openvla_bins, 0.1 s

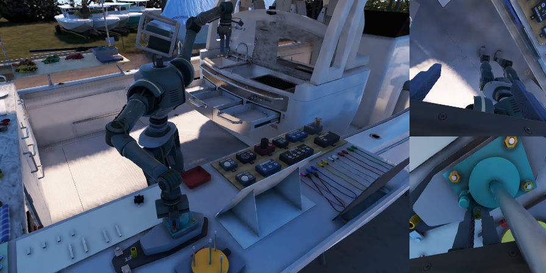R -112 324 964, 1 86 50, 96 -14 23, 12. L 116 -512 1524, 0 86 51, -31 48 -82, 110. Base. Camera 865, 0 -86 -51

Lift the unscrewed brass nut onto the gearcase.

122 129 125 128 136 133 20 128 128 128 128 128 128 255 128 128 128
